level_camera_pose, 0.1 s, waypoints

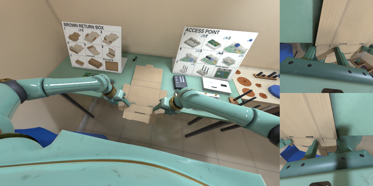R 117 531 214, -43 90 8, 88 44 -18, 56. L -100 531 258, 42 90 -10, 88 -43 -18, 57. Base. Camera 1352, 0 84 54, 100 0 0
R529633304457590508588544482056 L475633314542590490588457482057 B500500500

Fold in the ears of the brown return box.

R529632304473596504594528482056 L475632314526596494594474480054
